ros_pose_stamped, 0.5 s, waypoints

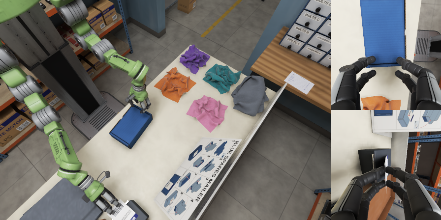R 807 -324 922, 87 -2 -50, 50 0 87, 0, tips 19 -7 145, 18 5 146, -18 6 146, -18 -6 146. L 557 102 929, 1 -21 -98, -100 -3 0, 46, tips 18 31 147, 18 -31 147, -18 -31 147, -18 31 146. Base. Camera 980 -160 1806, -30 34 -89, 78 63 -2
right_pose: {position: {x: 0.8075, y: -0.3236, z: 0.9221}, orientation: {x: 0.616, y: 0.609, z: 0.348, w: 0.358}}
right_gripper: {position: 0.0000}
right_thumb: {thumb_x: 0.0186, thumb_y: -0.0071, thumb_z: 0.1453}
right_index: {index_x: 0.0184, index_y: 0.0054, index_z: 0.1457}
right_middle: {middle_x: -0.0184, middle_y: 0.0059, middle_z: 0.1463}
right_ring: {ring_x: -0.0184, ring_y: -0.0062, ring_z: 0.1461}
left_pose: {position: {x: 0.5567, y: 0.1022, z: 0.9291}, orientation: {x: 0.714, y: -0.693, z: 0.076, w: 0.072}}
left_gripper: {position: 0.0462}
left_thumb: {thumb_x: 0.0179, thumb_y: 0.0310, thumb_z: 0.1466}
left_index: {index_x: 0.0184, index_y: -0.0312, index_z: 0.1466}
left_middle: {middle_x: -0.0184, middle_y: -0.0311, middle_z: 0.1465}
left_ring: {ring_x: -0.0184, ring_y: 0.0307, ring_z: 0.1464}
base: {forward: 0.0000, left: 0.0000, turn_left: 0.000}

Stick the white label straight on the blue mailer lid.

right_pose: {position: {x: 0.8101, y: -0.3235, z: 0.9469}, orientation: {x: 0.616, y: 0.610, z: 0.348, w: 0.357}}
right_thumb: {thumb_x: 0.0186, thumb_y: -0.0027, thumb_z: 0.1433}
right_index: {index_x: 0.0184, index_y: -0.0035, index_z: 0.1417}
right_middle: {middle_x: -0.0184, middle_y: -0.0043, middle_z: 0.1416}
right_ring: {ring_x: -0.0184, ring_y: 0.0034, ring_z: 0.1417}
left_pose: {position: {x: 0.5572, y: 0.1023, z: 0.9286}, orientation: {x: 0.714, y: -0.693, z: 0.075, w: 0.072}}
left_gripper: {position: 0.0457}
left_thumb: {thumb_x: 0.0179, thumb_y: 0.0309, thumb_z: 0.1466}
left_index: {index_x: 0.0184, index_y: -0.0310, index_z: 0.1462}
left_middle: {middle_x: -0.0184, middle_y: -0.0316, middle_z: 0.1463}
left_ring: {ring_x: -0.0184, ring_y: 0.0307, ring_z: 0.1465}
base: {forward: -0.0001, left: 0.0000, turn_left: 0.000}
